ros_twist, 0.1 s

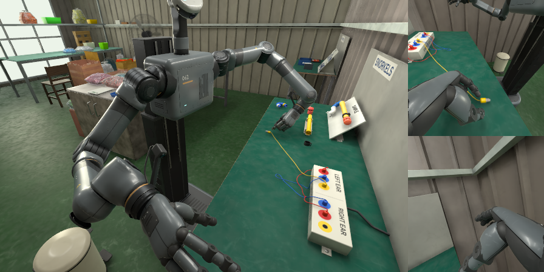R 557 -455 242, 69 50 -52, 70 -64 32, 96, tips 17 -13 122, 29 106 123, 6 107 125, -18 107 121. L 377 408 44, -61 0 -79, -22 96 17, 14, tips 17 -25 123, 25 -67 125, 6 -44 75, -13 -40 67. Base. Camera 651 -610 559, -53 67 -51, 79 62 0

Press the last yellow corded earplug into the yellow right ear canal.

right_twist: {linear: {x: 0.000, y: 0.000, z: 0.000}, angular: {x: 0.00, y: 0.00, z: 0.00}}
right_gripper: {position: 0.096}
right_thumb: {thumb_x: 0.000, thumb_y: 0.000, thumb_z: 0.000}
right_index: {index_x: 0.000, index_y: 0.000, index_z: 0.000}
right_middle: {middle_x: 0.000, middle_y: 0.000, middle_z: 0.000}
right_ring: {ring_x: 0.000, ring_y: 0.000, ring_z: 0.000}
left_twist: {linear: {x: 0.000, y: 0.000, z: 0.000}, angular: {x: 0.00, y: 0.00, z: 0.00}}
left_gripper: {position: 0.014}
left_thumb: {thumb_x: 0.000, thumb_y: 0.000, thumb_z: 0.000}
left_index: {index_x: 0.000, index_y: 0.000, index_z: 0.000}
left_middle: {middle_x: 0.000, middle_y: 0.000, middle_z: 0.000}
left_ring: {ring_x: 0.000, ring_y: 0.000, ring_z: 0.000}
cmd_vel: {linear: {x: 0.000, y: 0.000}, angular: {z: 0.00}}
